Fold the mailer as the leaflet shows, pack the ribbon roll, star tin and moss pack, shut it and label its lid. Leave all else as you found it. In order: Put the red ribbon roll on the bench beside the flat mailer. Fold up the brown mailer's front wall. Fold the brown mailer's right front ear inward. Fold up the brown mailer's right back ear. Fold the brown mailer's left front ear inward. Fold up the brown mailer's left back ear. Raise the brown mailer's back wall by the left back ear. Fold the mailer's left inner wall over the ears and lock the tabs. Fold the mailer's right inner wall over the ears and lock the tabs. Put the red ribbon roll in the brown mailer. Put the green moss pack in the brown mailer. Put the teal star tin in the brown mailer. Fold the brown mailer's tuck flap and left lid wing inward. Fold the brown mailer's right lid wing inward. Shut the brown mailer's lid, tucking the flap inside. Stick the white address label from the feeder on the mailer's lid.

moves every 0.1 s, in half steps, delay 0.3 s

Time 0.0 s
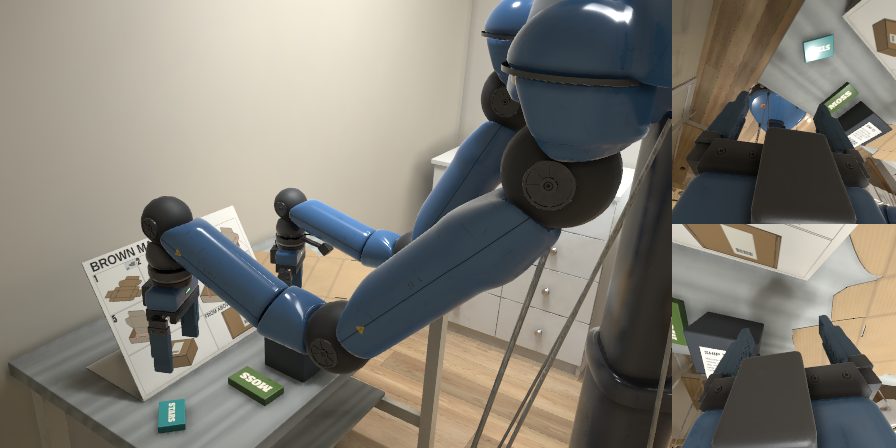C522 R480675564500600500517500599094e547624521 L441644459500600500517500599094e508610422

hold
B500497496
B501490486
R501500502 B502480473
B503470460
B504462449
L503498512 B504455440
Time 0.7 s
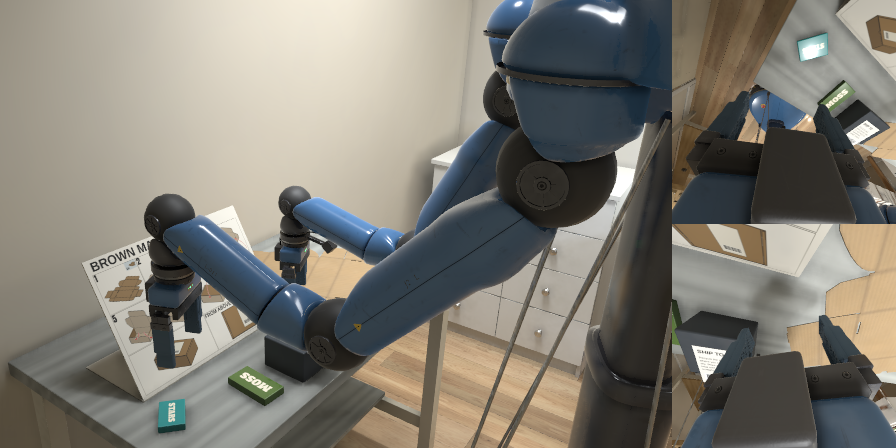C522 R484674569500600501520499598094e548624523 L442644465500600501520499598094e507610426

B504450433
B504447429
B503446427
B503447427
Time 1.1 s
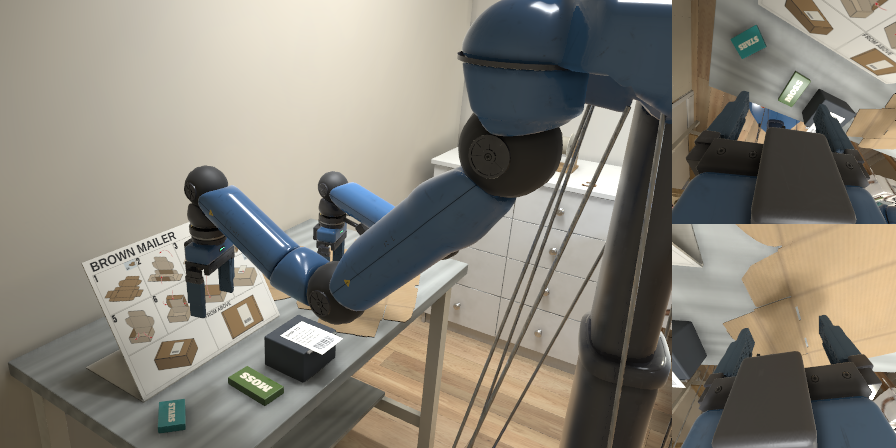C522 R508675604500600500536500593094e562624544 L449644508500600500536500593094e507610454

B503450431
B503454437
B503460445
B503467455
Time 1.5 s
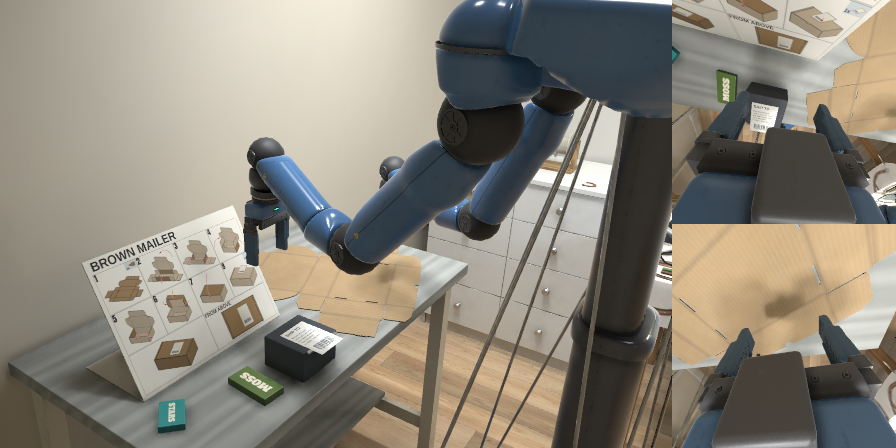C522 R550675641500600500556500583094e589624571 L471644561500600500556500583094e515610495

B503476467
B502486479
B501495491
B502499496
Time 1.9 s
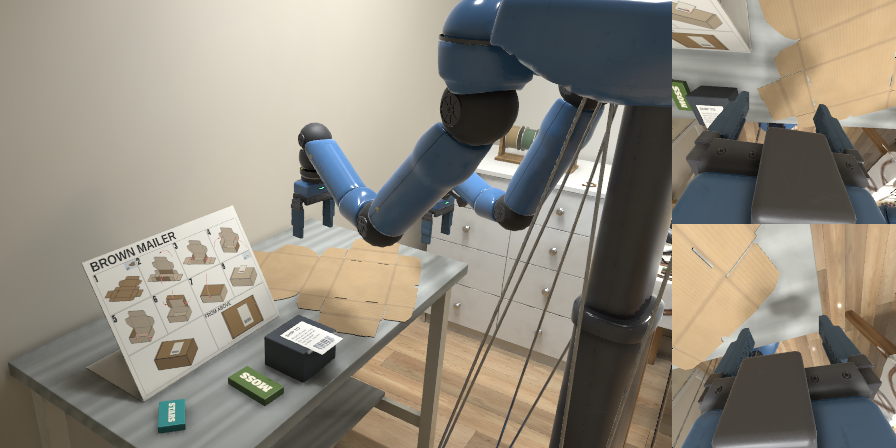C522 R584675662500600499568501573094e613624587 L494644595500600500568501573094e528610525

B506499494
B510496488
B513493483
B516491478
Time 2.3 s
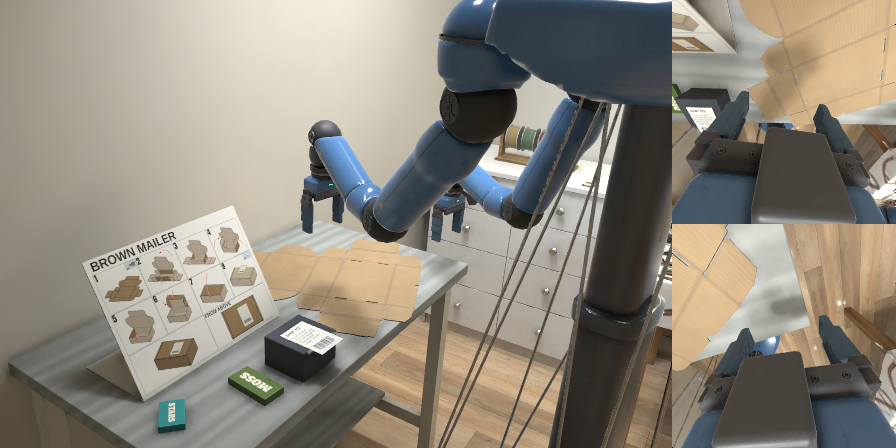C522 R590674664500600500570500571094e619624590 L498643600500600500570500571094e531610532

B520490474
B523490470
B525489466
B527488463
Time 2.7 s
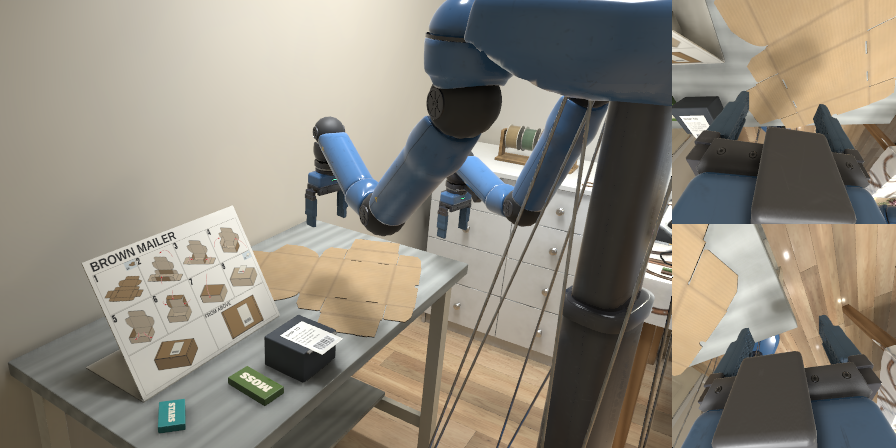C522 R597675672500600500574500567094e621624595 L501644613500600500574500567094e530610541

B529487461
B530486458
B532484456
B533484455
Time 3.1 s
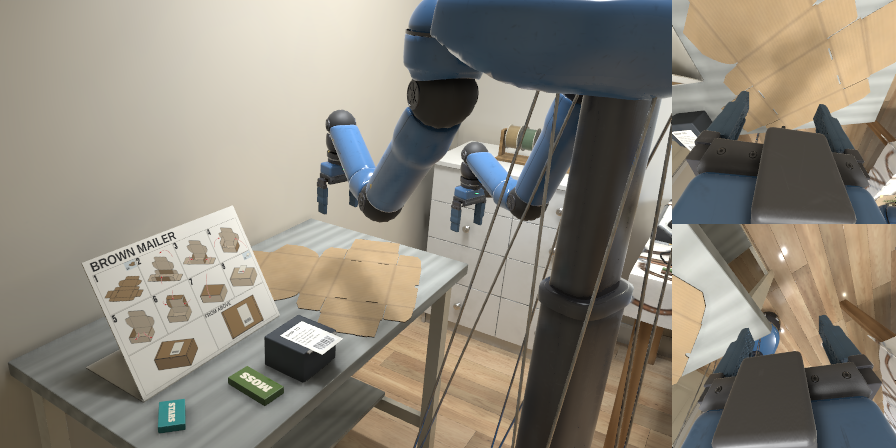C522 R610674684500600500581500559094e627624605 L509644636500600500581500559094e531610561

B534484454
B534484453
B534484454
B533484455
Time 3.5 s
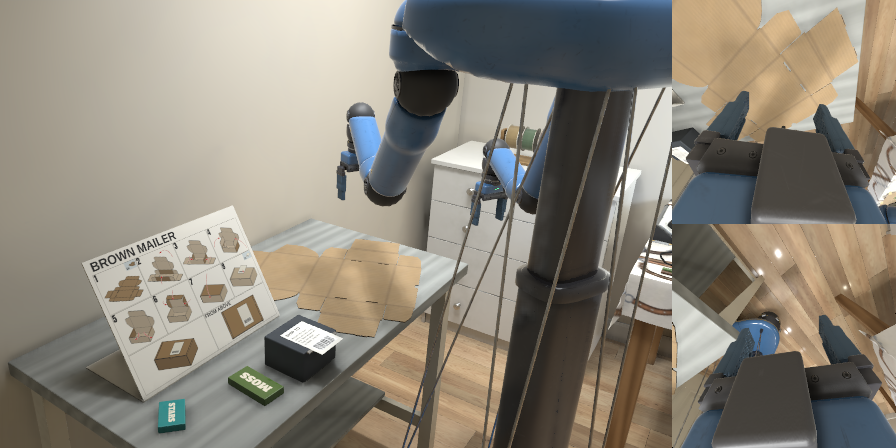C522 R630675697500600500588500547094e635624616 L523644664500600500588500547094e534610585

B532485456
B531485458
B529486460
B527487463
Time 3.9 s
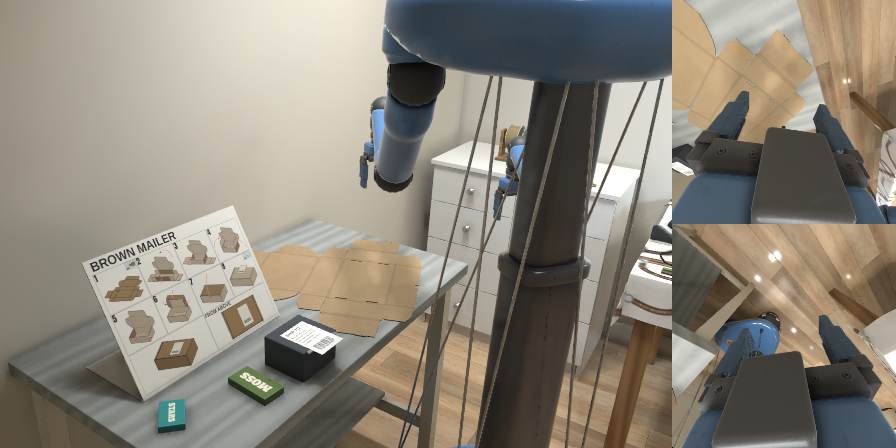C522 R652675708500600500594500534094e646624627 L542644690500600500594500534094e541610611

B525489466
B522490470
B519491474
B516493478
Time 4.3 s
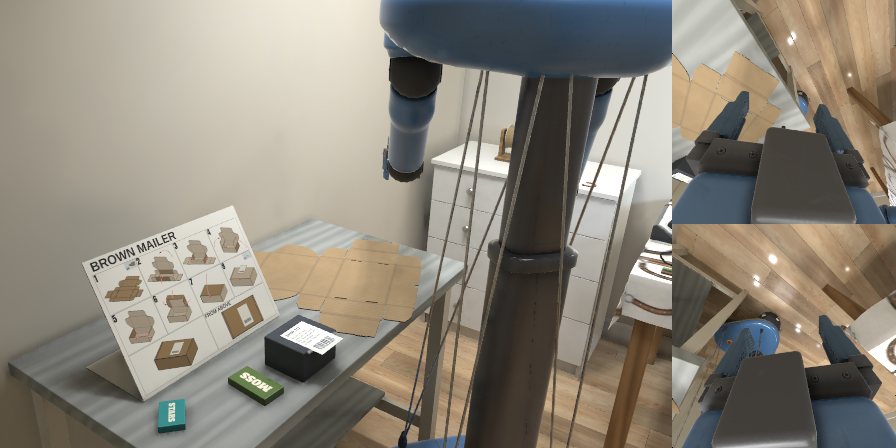C522 R672675715500600500597500522094e657624636 L560644710500600500597500522094e551610632

B513495482
B509496487
B506497492
hold
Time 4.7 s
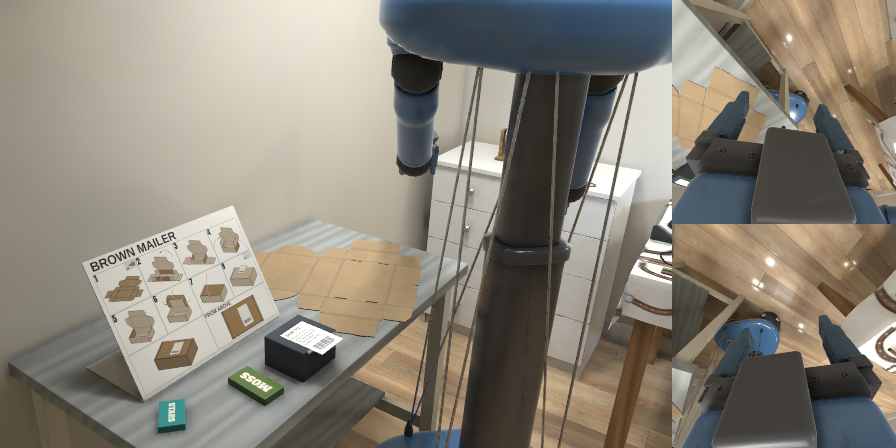C522 R685675718500600500599500515094e664624640 L573644722500600500599500515094e559610646

hold
hold
R500502498 L500504498
R500518500e500518500 L500518500e500518500
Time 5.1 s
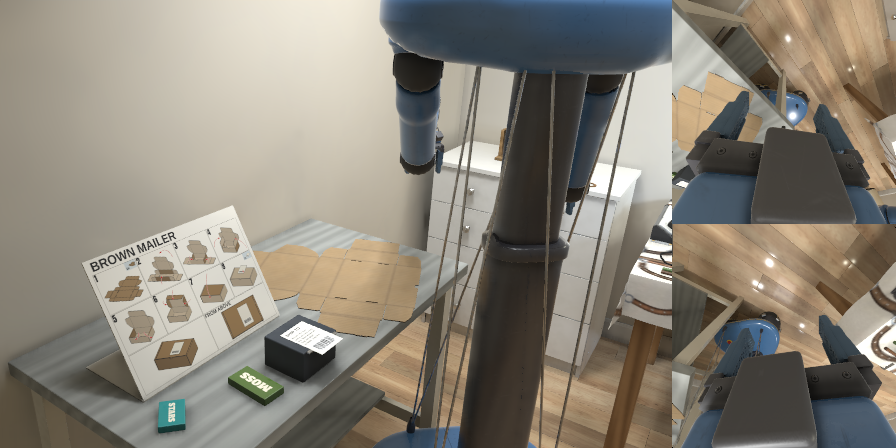C522 R689675718500600500599500513094e667624642 L577644724500600500599500513094e561610650

R500536500e500536500 L500534500e500536500
R500546500e500544500 L500544500e500544500
R500546502e500542500 L500546502e500542500
R500540500e500540500 L500542500e500540500
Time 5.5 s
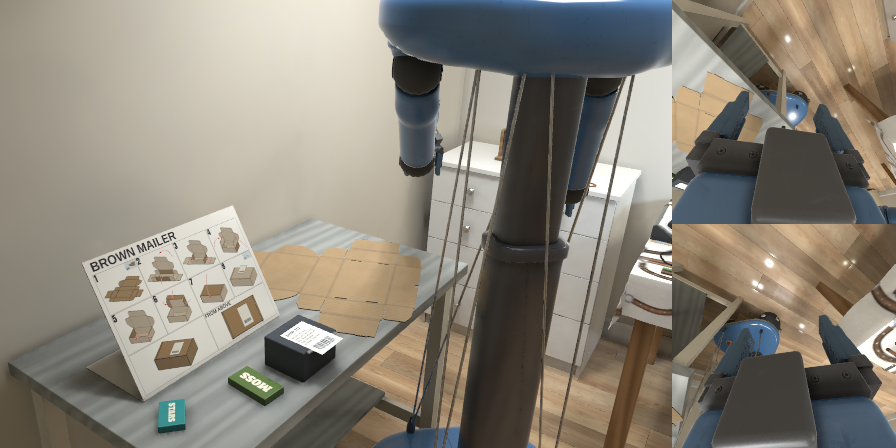C522 R689678718500600500599500513094e667626642 L577647724500600500599500513094e561612650

R500526498e500538502 L500528498e500536502
R500512498e500522500 L500512498e500520502
R500502500
hold
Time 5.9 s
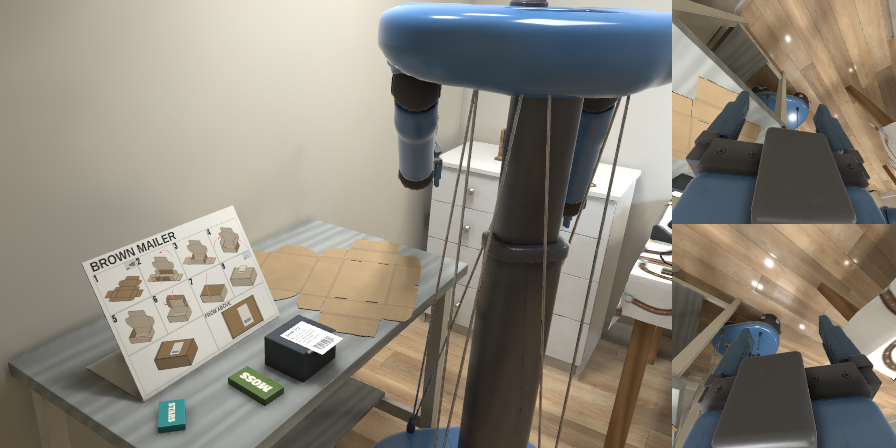C522 R689687718500600500599500513094e667635642 L577656724500600500599500513094e561621650

hold
hold
L464506490511504504486
L425510479520508509500
L396516466517512513500
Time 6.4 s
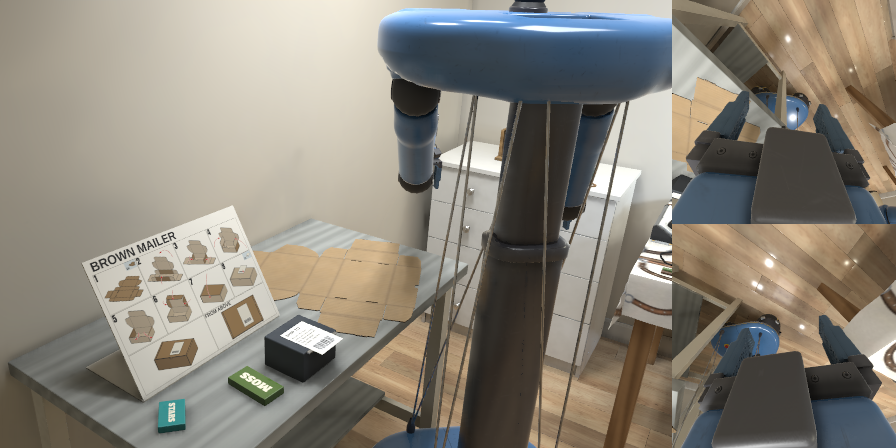C522 R689688718500600500599500513094e667638642 L577657724500600500599500513094e561624650

L379518459509514519500
L370520457500512524500
L370518455494512525500
L371518452488512525500
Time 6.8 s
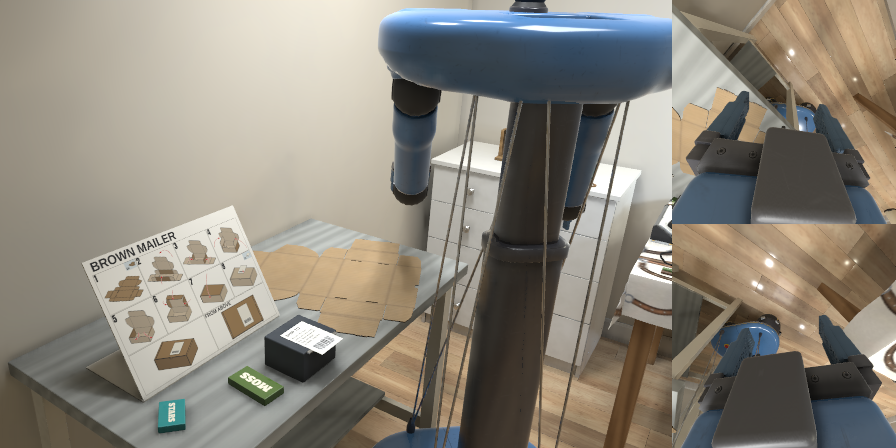C522 R689688718500600500599500513094e667638642 L563659720495599511600505507093e556631641

L373518448484512523500
L375518441482512522500
L376516435477512520500
L379514429475512519500
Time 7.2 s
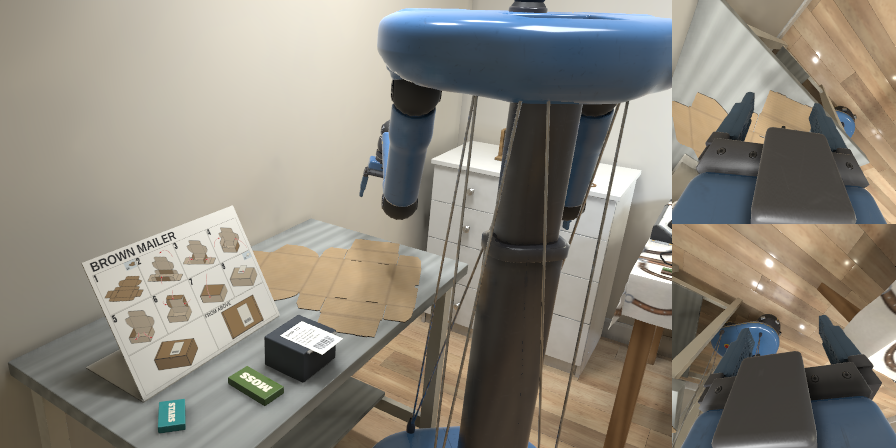C522 R689688718500600500599500513094e667638642 L534663710479597509598522497080e548637631

L383512426472510515500
L386512421468510512500
L388512419465508510500
L389512415463508509500
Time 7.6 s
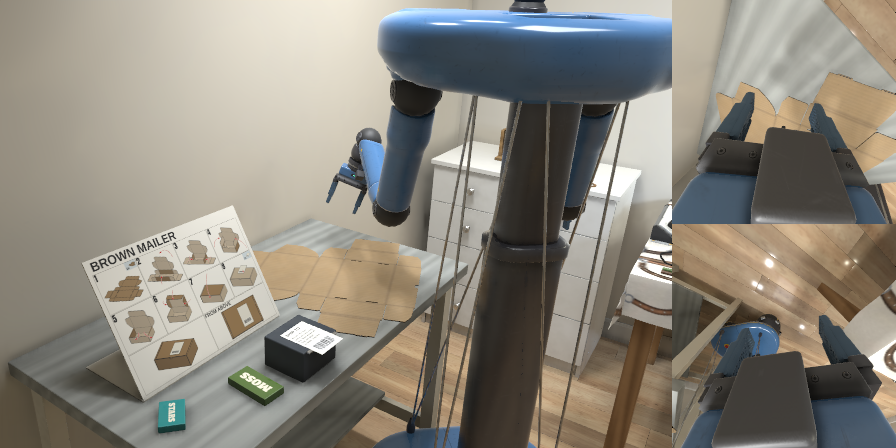C522 R689688718500600500599500513094e667638642 L507667696465594497593534484080e542640624

L391510414464508505500
L394508412466510504500
L398508407468512504500
L401508404465512500500
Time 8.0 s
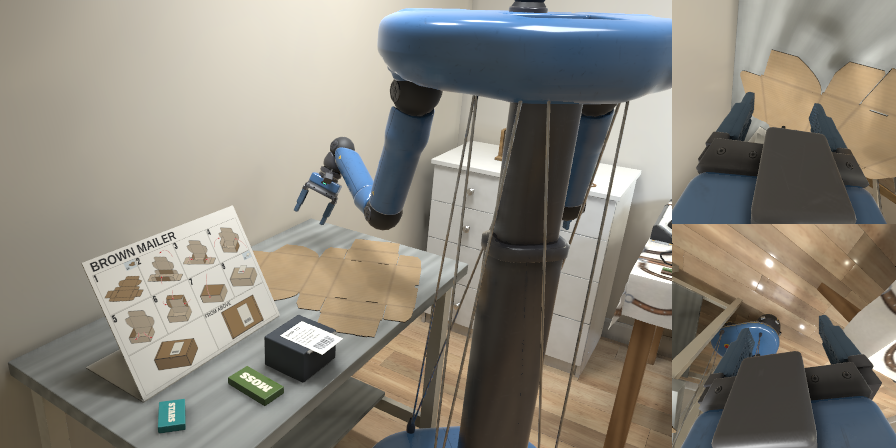C522 R689688718500600500599500513094e667638642 L482670678457588477588535468080e537640621

L403506402463512499500
L406504399463510497500
L410504397465510496500
L410506397467508496500
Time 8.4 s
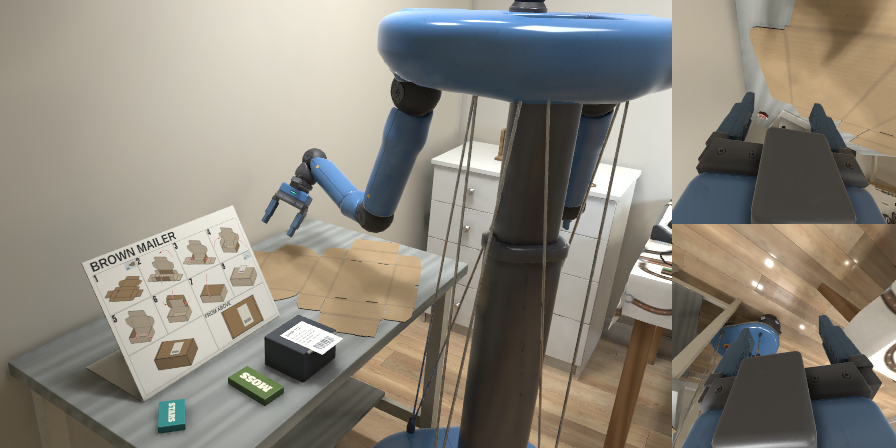C522 R689688718500600500599500513094e667638642 L460672658454579459585525454080e531641617

L412508396469506498500
L417510401475502498500
L424514408484500499500
L427518410488498502500
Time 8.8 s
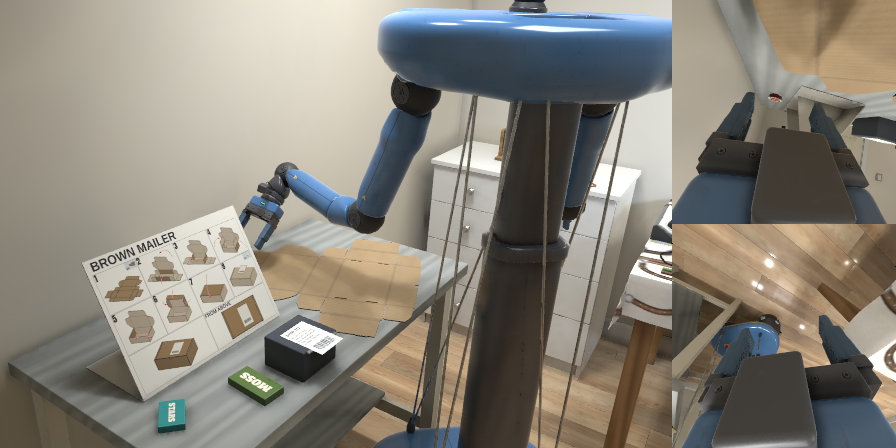C522 R689688718500600500599500513094e667638642 L440673635453568443582509443080e525640614

L427518412492498503500
L429518411495496505500
L431520413495496505500
L437518424495496505500
